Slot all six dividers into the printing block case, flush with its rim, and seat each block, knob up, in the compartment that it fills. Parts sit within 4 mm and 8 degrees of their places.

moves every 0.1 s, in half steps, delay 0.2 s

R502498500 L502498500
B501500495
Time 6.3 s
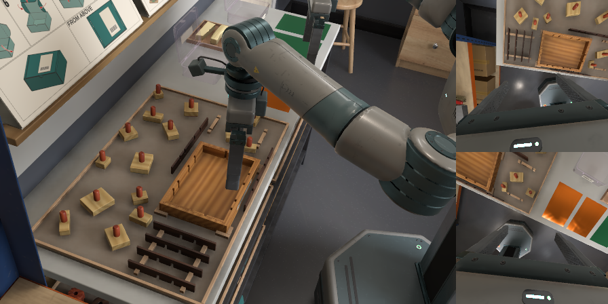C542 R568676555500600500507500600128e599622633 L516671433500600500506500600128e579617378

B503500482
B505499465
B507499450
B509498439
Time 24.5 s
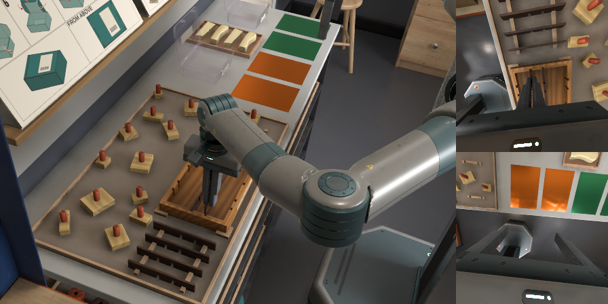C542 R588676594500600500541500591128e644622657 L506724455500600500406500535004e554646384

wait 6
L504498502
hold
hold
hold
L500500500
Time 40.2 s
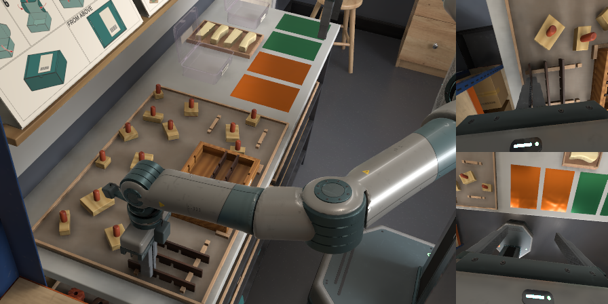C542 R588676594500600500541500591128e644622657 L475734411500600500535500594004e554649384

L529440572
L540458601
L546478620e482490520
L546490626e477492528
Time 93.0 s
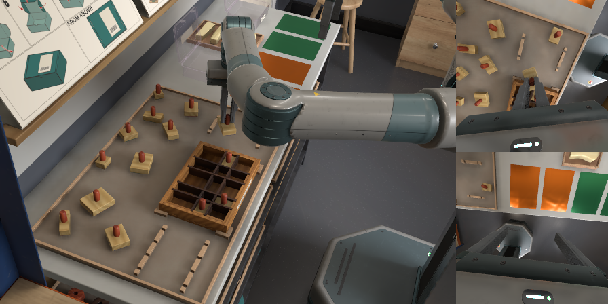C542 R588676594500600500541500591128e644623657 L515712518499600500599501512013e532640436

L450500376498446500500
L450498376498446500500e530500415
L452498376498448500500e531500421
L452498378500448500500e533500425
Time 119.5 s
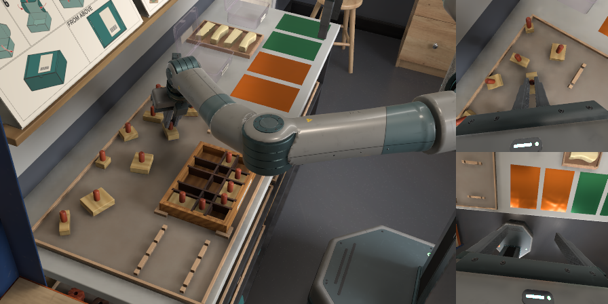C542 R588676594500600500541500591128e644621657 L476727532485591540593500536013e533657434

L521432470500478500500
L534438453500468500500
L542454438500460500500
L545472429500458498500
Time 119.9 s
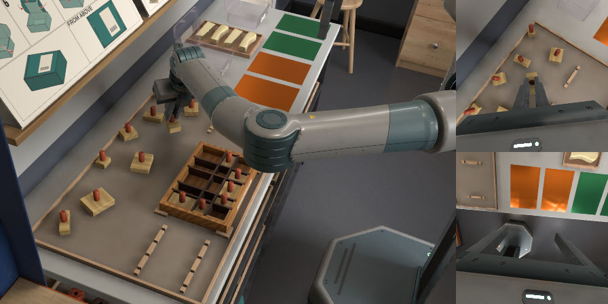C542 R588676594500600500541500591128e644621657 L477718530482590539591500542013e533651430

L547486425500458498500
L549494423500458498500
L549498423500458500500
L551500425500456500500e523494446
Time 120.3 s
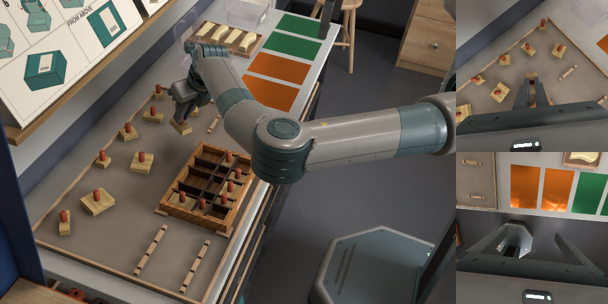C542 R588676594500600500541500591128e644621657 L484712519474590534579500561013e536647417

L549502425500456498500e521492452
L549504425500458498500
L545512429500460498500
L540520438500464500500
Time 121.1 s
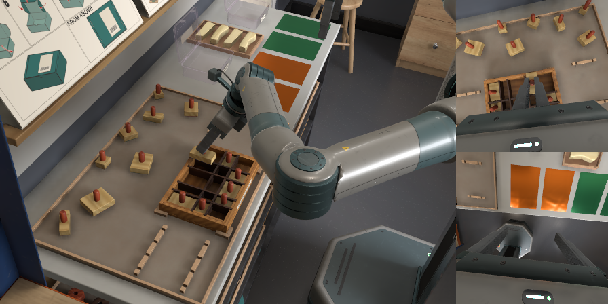C542 R588676594500600500541500591128e644622657 L500715492460590516537500593013e544647398

L502500500
L502498500
hold
hold
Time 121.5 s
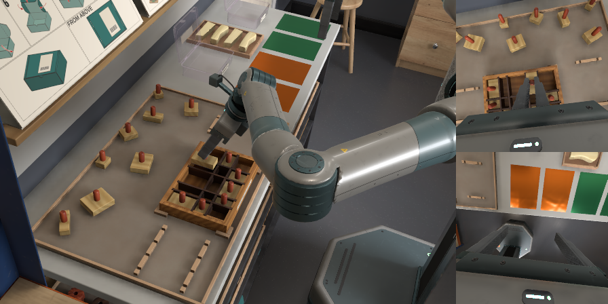C542 R588676594500600500541500591128e644622657 L501718492460591515536500593013e544648399

hold
L500500500502500500500
L498502500
L500506498
L500510500
L502518500
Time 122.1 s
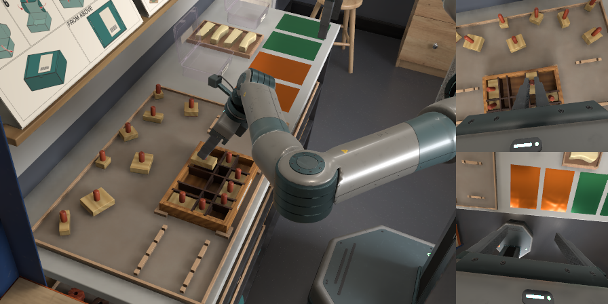C542 R588676594500600500541500591128e644622657 L500718492461591516536500593013e544649398

L502524500
L504528500
L502526500
L502520500
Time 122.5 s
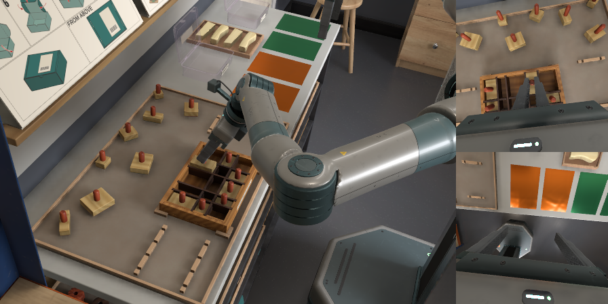C542 R588676594500600500541500591128e644622657 L500722491461591516536500593013e544650398

L502512502
L502504502
hold
hold
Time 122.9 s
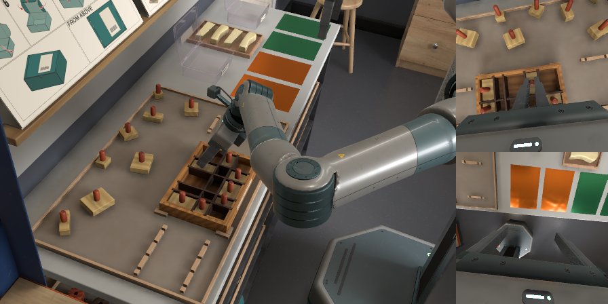C542 R588676594500600500541500591128e644622657 L500726492460591516536500593013e544652399

L502500500500500500510
hold
hold
hold
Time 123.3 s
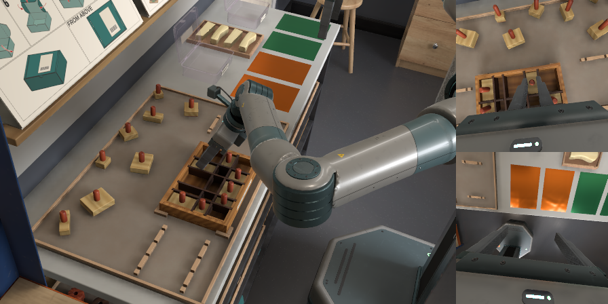C542 R588676594500600500541500591128e644622657 L500726492461591515536500593023e544652399

L502494500
L502486500
L498474500
L478466502
L452462505e490480517
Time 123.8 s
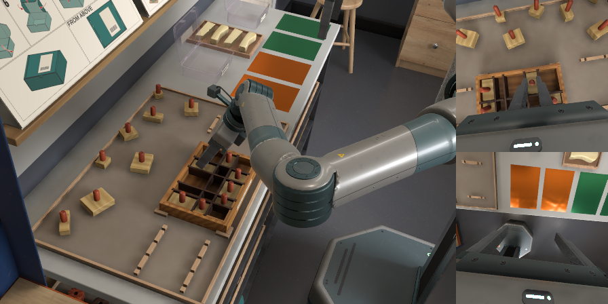C542 R588676594500600500541500591128e644622657 L500725492461591515536500593023e544652399

L418472508500502500500e483480530
L392484510500504500506
L377494512500506500500
L373496512
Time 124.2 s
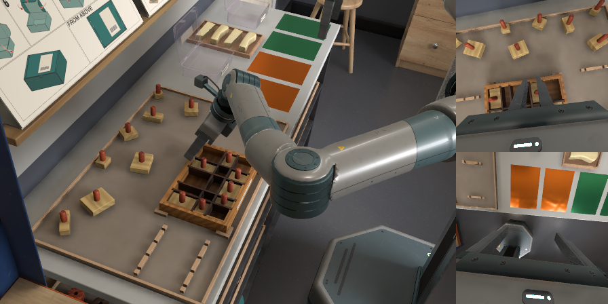C542 R588676594500600500541500591128e644621657 L490719493461591516537500593024e543649401

L384498509500504502500
L400502508
L428504507e484504544
L454506504500502502500
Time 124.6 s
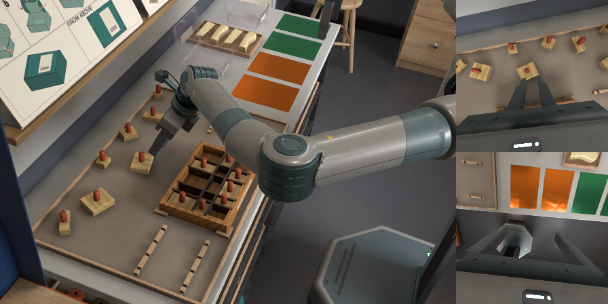C542 R588676594500600500541500591128e644622657 L468719495462591517539499592029e539649410

L478504502
hold
hold
L502498500
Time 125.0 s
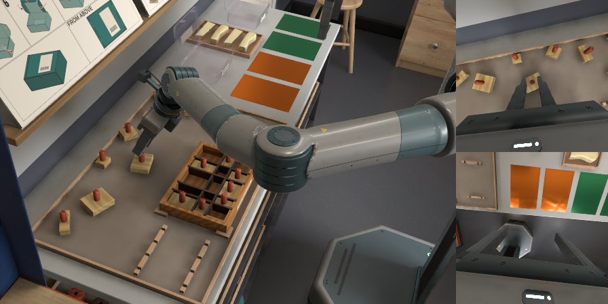C542 R588676594500600500541500591128e644621657 L460721496462591517540499591029e537650416

hold
L502500500
L502510500
L502520500
L502528500
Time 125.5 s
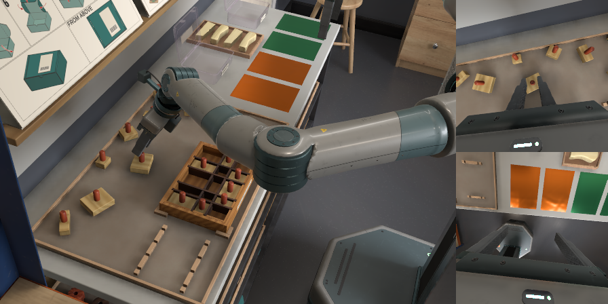C542 R588676594500600500541500591128e644621657 L459721496462591517540500591029e537650416

L502530500
L502522500
L502514500
hold
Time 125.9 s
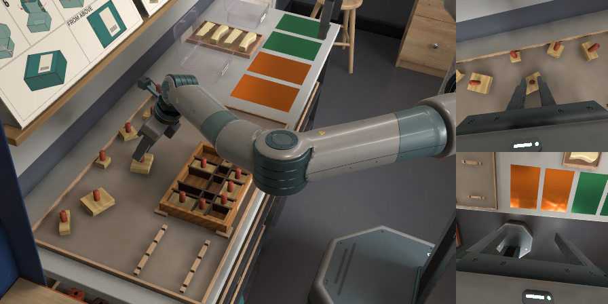C542 R588676594500600500541500591128e644621657 L459726496462591517540499592029e537652417

hold
hold
L504498500500500500470
hold
hold
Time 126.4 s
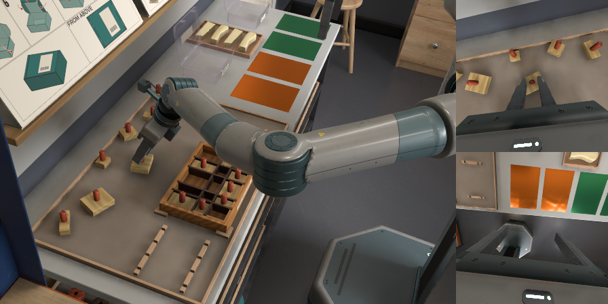C542 R588676594500600500541500591128e644621657 L459728496461591517540500592029e537653417

hold
L502496500
L502486500
L502472500
L504448502
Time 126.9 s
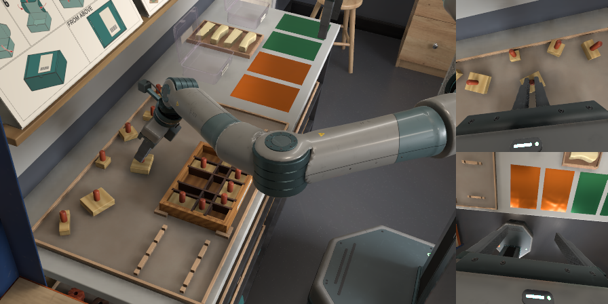C542 R588676594500600500541500591128e644621657 L460728496462591517540500592013e537653417

L510426501500494502500
L526416503500472500500e496456504
L547420506498448500500
L569438509498432500500
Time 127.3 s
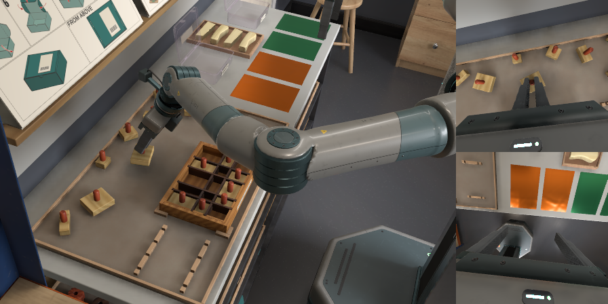C542 R588676594500600500541500591128e644621657 L460718496461590517538500592013e537650416

L586458514500426500500
L596480513500426500500
L600492513500426498500
L600498515500424498500e482498566
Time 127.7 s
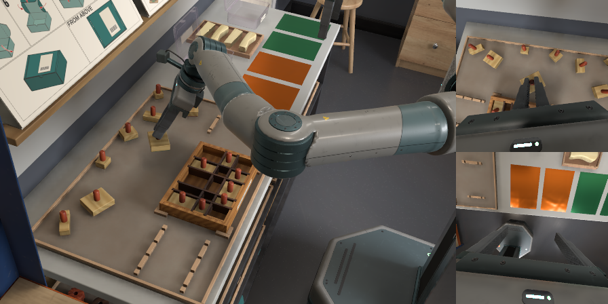C542 R588676594500600500541500591128e644622657 L473708498457590500498500600013e535643419

L602500514500424498500e483498572
L600504515500424500500e485506570
Re498504500 L598514513500426500500e487502570
L584530512500434498500e490500563
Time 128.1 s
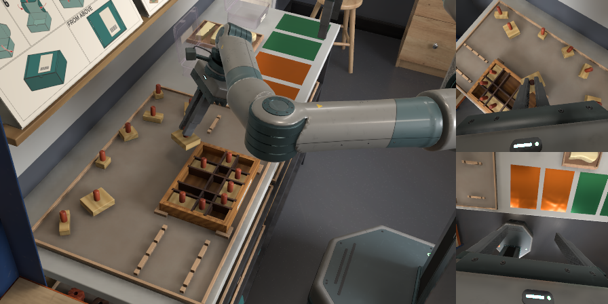C542 R588676594500600500541500591128e644621657 L490708500462591481453499589013e533642428

L565544508500448498500e493496551
L539546504500468498500e495498537
L518538500500484500500e498500518
L506522499e499500510
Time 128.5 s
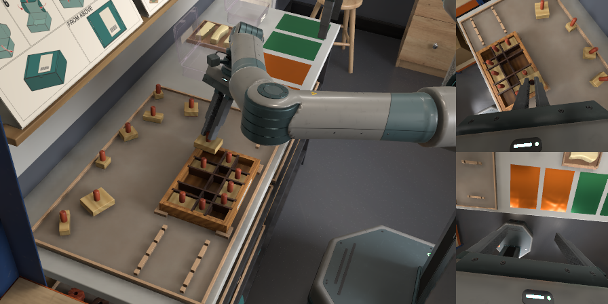C542 R588676594500600500541500591128e644622657 L504714502472591468424500565013e531642439

hold
hold
hold
hold
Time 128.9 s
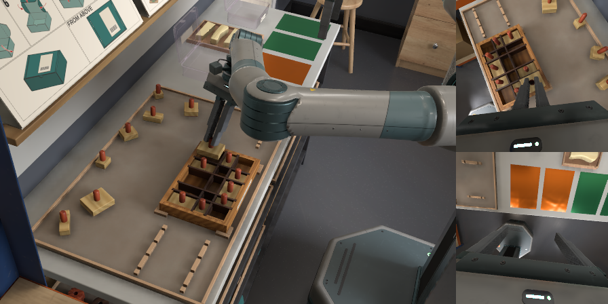C542 R588676594500600500541500591128e644622657 L505718502474591467421500561013e531642441

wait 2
L502500498
L502504496
L502508496
L502512498
L502518498
L502524500
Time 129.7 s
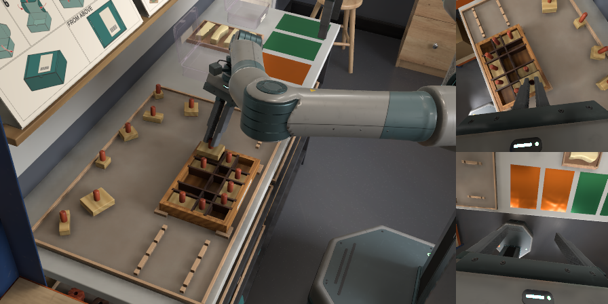C542 R588676594500600500541500591128e644622657 L505718502474591467421500561013e531642441

L502528500
L502526500
L502520498
L502512498
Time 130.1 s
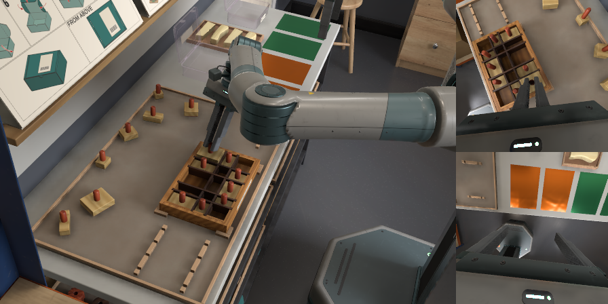C542 R588676594500600500541500591128e644622657 L505723502474591466421500561013e531645441

hold
L502500500
hold
hold
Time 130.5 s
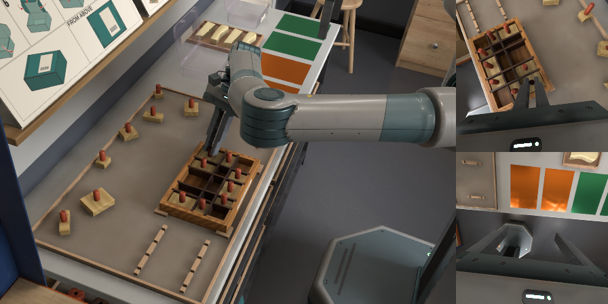C542 R588676594500600500541500591128e644622657 L505726502474591466421500562013e531647441

L502500500502500500510
hold
hold
hold
L502492498
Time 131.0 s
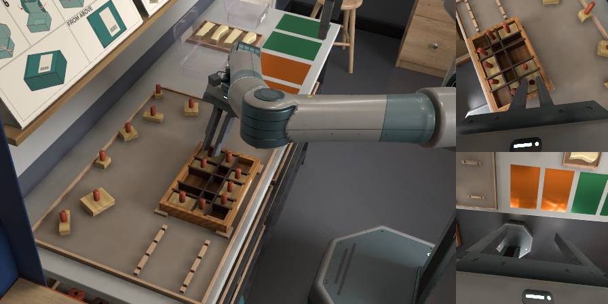C542 R588676594500600500541500591128e644622657 L505726502474591467421500562023e531647441

L502482498
L499466506500504500500
L496452518500510500500
L488452547502526498500
L478466581506542495500e496480547
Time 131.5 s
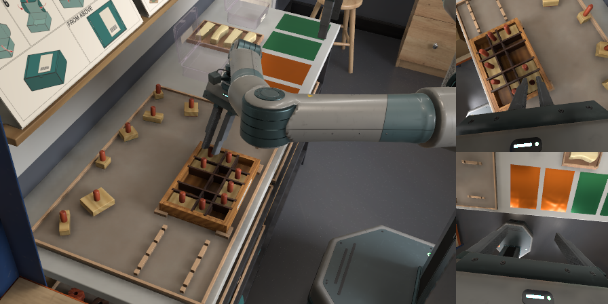C542 R588676594500600500541500591128e644622657 L505723502474591467421500562023e531646441

L470482607507558493506e497484557
L465494620507564491500
L466498624505566491500
L466496624505566491500
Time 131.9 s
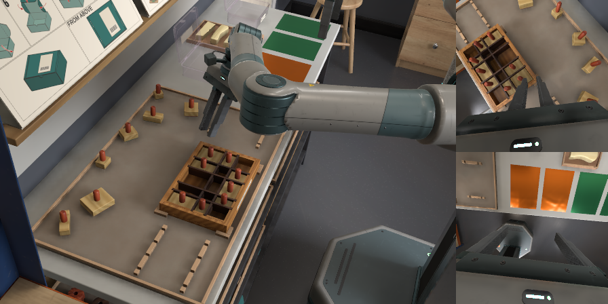C542 R588676594500600500541500591128e644622657 L502717512471592474434500575024e531641447

L468498624505566491500
L467498622503566492500e506508582
L467502616503562492500e510506581
L472508601501556492500e512514579
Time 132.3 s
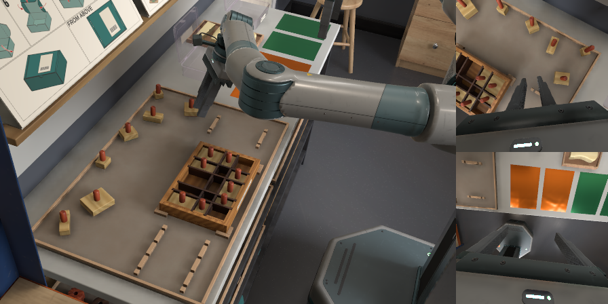C542 R588676594500600500541500591128e644622656 L495717537469595491474501597029e531642459

L479520574501544494500e510522565
L488522545502528496500e508522543
L496520518502514500500e504520520
hold
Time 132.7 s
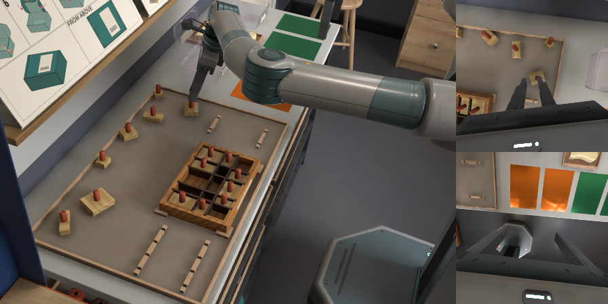C542 R588676594500600500541500591128e644622657 L490718556474596502509501600029e533644473

hold
L500498498
L500498498500500500500
hold
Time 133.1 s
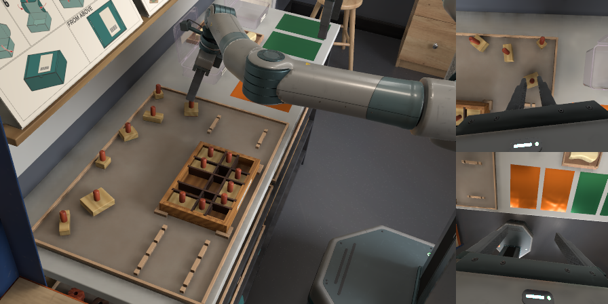C542 R588676594500600500541500591128e644622657 L489721559474597504515500599029e533646475

hold
L502510498
L502522498
L500530498
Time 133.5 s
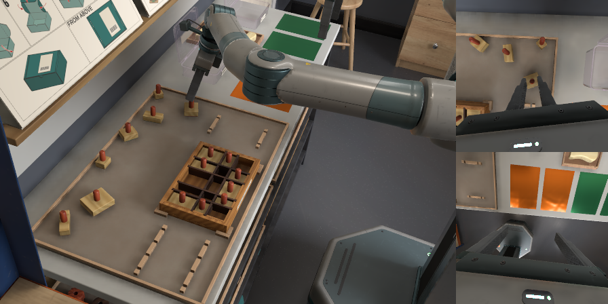C542 R588676594500600500541500591128e644622657 L489721559474597504515500599029e533646475

L500530498
L502522498
L502514498
hold
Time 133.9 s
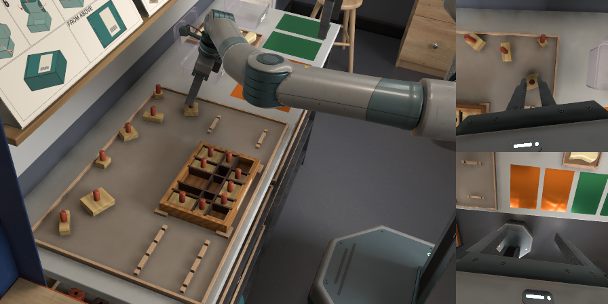C542 R588676594500600500541500591128e644622657 L489726559474597504515500599029e533649476

hold
hold
L502498498500500500471
hold
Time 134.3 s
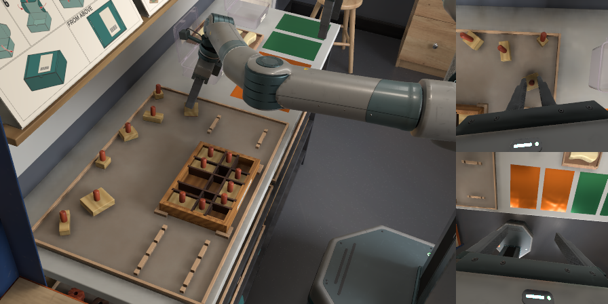C542 R588676594500600500541500591128e644622657 L489728559474597504515500599029e533650476

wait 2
L502496498
L502488498
L502474498
L502452498
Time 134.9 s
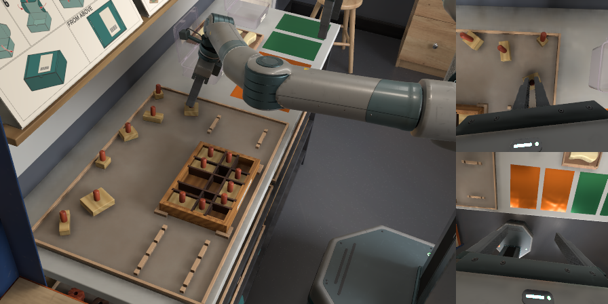C542 R588676594500600500541500591128e644622657 L489728559474597504515500599013e533650476

L503430494
L512412481500504500500e496448478
L524406461500510500500
L540430434500514500500
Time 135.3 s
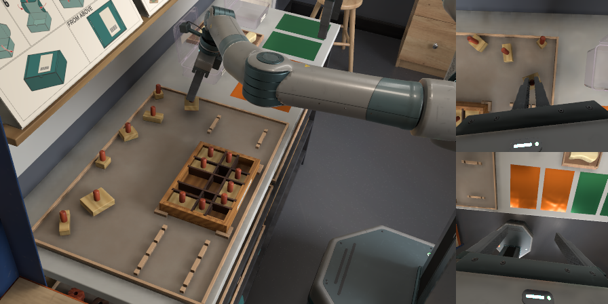C542 R588676594500600500541500591128e644622657 L489723559474597504515500599013e533646475

L556464410500518498500
L564490395500518498500
L566500389500518498500
L568500389500518498500e505494381
